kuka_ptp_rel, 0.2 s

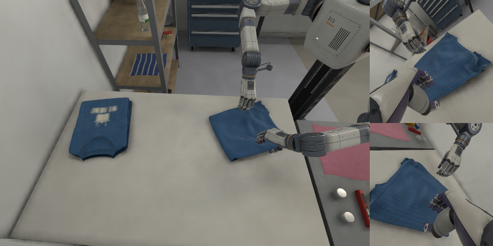R joints 92 21 -105 84 89 -38 -9, 608 28 888, 16 -6 -98, 33 94 0, 39, tips 15 20 124, 21 73 125, 4 74 125, -12 74 122, -28 76 109. L joints 65 38 -50 58 96 -84 -85, 656 270 888, 18 -1 -98, 6 100 0, 39, tips 15 -19 124, 21 -74 125, 4 -74 125, -12 -75 122, -28 -77 110. Torso joints 650. Base. Camera 1129 431 1641, -22 -49 -84, -89 45 -2

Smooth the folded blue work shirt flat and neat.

R: PTP_REL {A1 -0.46, A2 -0.05, A3 0.24, A4 -0.87, A5 0.81, A6 -0.03, A7 -1.26}
R: GRIP(39.1)
L: PTP_REL {A1 0.40, A2 -0.83, A3 -0.25, A4 -1.44, A5 -0.24, A6 -0.09, A7 -0.48}
L: GRIP(39.7)
SET_base({forward 21.5, left -13.4, turn_left 0.64})
